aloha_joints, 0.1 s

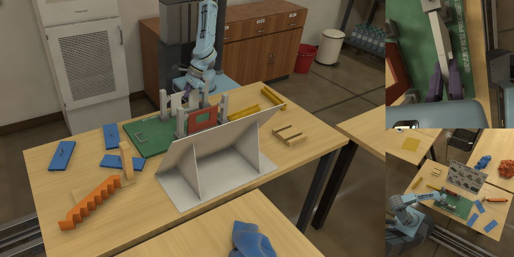R joints 21 10 -13 124 -51 41 -102, 370 -292 117, 0 -49 -87, -100 1 0, 9. Torso joints 379. Base. Camera 1393 -872 809, -68 42 -60, 51 86 2
[0.369, 0.181, -0.220, 2.170, -0.894, 0.722, -1.781, 0.13, 0.379, 0.000, 0.000, 0.000]

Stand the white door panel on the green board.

[0.368, 0.189, -0.222, 2.178, -0.900, 0.704, -1.764, 0.00, 0.379, 0.000, 0.000, 0.000]
